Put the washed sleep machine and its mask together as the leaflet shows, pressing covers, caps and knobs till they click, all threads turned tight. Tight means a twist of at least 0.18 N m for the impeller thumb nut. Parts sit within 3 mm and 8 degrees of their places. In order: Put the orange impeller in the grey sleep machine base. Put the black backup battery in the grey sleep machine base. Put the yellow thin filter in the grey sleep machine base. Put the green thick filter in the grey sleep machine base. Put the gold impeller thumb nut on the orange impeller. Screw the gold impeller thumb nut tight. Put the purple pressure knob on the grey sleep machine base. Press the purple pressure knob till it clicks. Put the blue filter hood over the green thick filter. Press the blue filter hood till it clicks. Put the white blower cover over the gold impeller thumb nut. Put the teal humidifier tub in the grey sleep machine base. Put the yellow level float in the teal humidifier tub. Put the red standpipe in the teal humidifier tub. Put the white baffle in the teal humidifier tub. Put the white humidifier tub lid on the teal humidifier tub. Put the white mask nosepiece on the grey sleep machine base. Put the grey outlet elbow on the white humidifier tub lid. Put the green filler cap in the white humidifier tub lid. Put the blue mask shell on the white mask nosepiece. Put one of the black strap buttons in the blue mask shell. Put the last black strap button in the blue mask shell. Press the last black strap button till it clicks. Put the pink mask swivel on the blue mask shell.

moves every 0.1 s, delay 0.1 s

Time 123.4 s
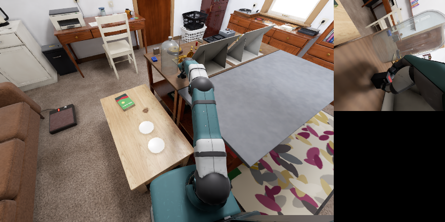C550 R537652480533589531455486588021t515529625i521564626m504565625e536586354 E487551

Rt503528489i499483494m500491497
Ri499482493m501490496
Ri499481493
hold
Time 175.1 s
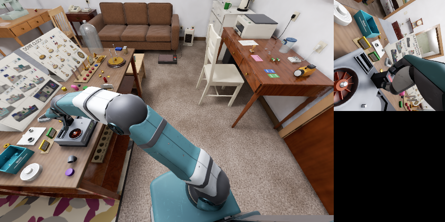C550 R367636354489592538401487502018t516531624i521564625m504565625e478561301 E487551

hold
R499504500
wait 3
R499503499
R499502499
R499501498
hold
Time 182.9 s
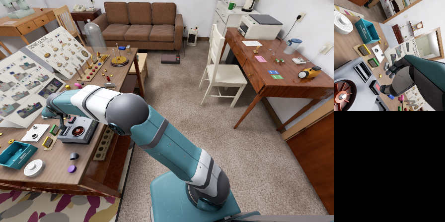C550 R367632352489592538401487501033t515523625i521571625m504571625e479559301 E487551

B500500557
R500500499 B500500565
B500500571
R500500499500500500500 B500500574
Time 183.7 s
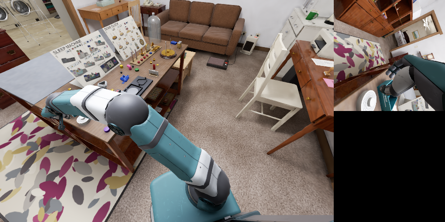C550 R367632352489592538401487501033t515523625i521571625m504571625e480560302 E487551

B500500550
R501499501 B500500538
B500500524
B500500511
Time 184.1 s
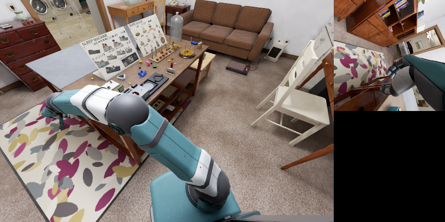C550 R367632352489592538401487501033t515523625i521571625m504571625e479559301 E487551

R500500501 B505500502
B515500499
R500501502 B527500499
B538500499
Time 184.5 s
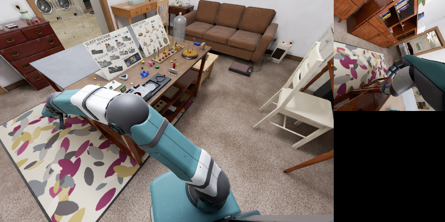C550 R367631353489592538401487501033t515523625i521571625m504571625e479560299 E487551

B548500499
B555500500
B561500500
B565500500
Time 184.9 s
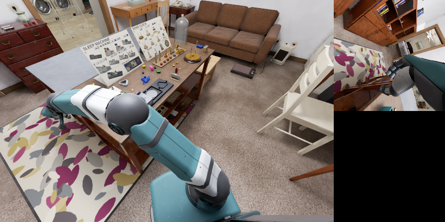C550 R367632352489592538401487501033t515523625i521571625m504571625e480560297 E487551

B566500500
B564500500
B561500499
B556500499
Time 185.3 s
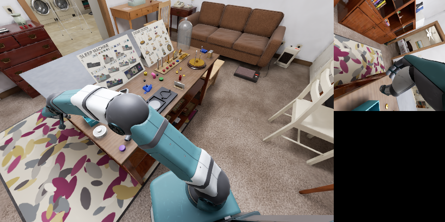C550 R367632352489592538401487501033t515523625i521571625m504571625e480560297 E487551

B549500500
B539500500
B529500500
B517500500
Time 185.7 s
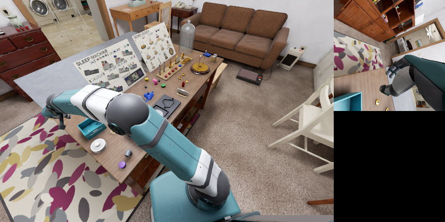C550 R367632352489592538401487501033t515523625i521571625m504571625e479560298 E487551

hold
hold
hold
hold
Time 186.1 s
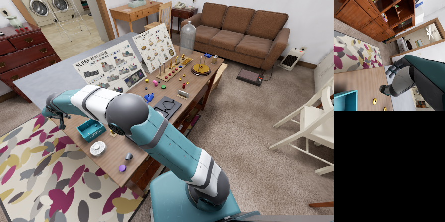C550 R367632352489592538401487501033t515523625i521571625m504571625e479560301 E487551

hold
hold
R507500501499501500500t500505500i500495500m500495500
R515501502498503500500
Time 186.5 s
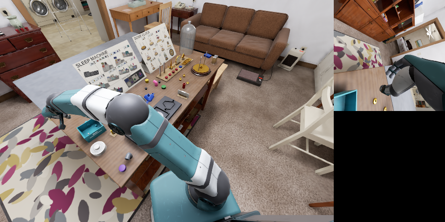C550 R367632352489592538401487501033t515523625i521571625m504570625e479560300 E487551

R527502502496506499500t500505500i500495500m500495500
R537504502494508499500t500501500i500499500m500499500
R546504502492510498500t501508498i500495499m500497499
R551504502491511498500t500503500i500498500m500498500
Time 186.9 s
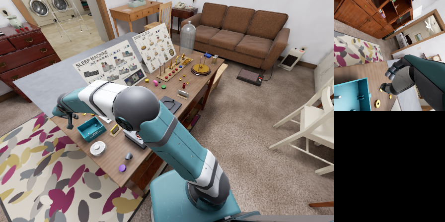C550 R378633353492594534401488510023t515528625i521565625m504565625e485554300 E487551

R553504500491512498500t501509498i500494499m500497499
R553504499491512498500t499498500i500501500m500501500
R553504498491512498500i500501500m500500501
R552504496492512498500t499496501m500500501
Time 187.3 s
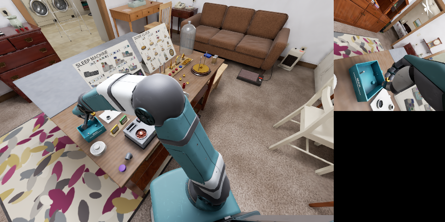C550 R403635352499598521405493530015t516533623i521562625m504564625e497544297 E487551

R547504495492511498500
R540503495493509498500
R530502497495507498500
R519501498497505499500
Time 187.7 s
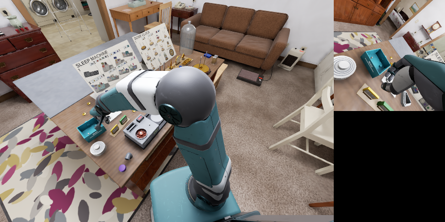C550 R420637349503599511410498543018t515530624i521563625m504563626e509538293 E487551

R509500500
hold
R501500501
hold
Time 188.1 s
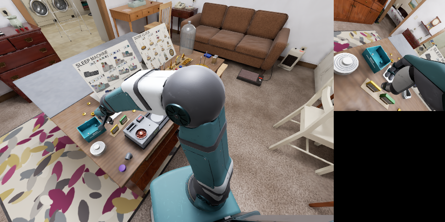C550 R426637348504600508412499547018t515530624i521563625m504563626e512537291 E487551

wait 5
R500503500
R501508500
R502515500
R503521500
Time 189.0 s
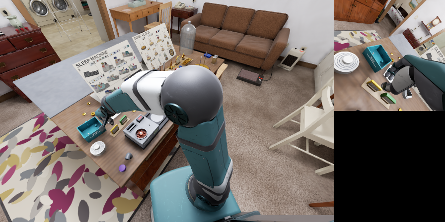C550 R426639349504600508412499547018t515530624i521563625m504563626e511537292 E487551

R503523500
R502522500
R501518500
R501514500
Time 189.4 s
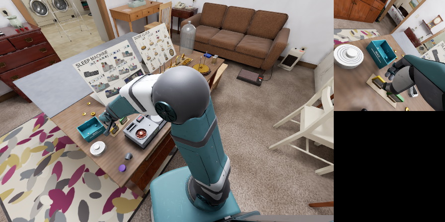C550 R427649349504600508412500547018t515530624i521563625m504563626e507539295 E487551

R500509500
R500505500
R500502500
hold
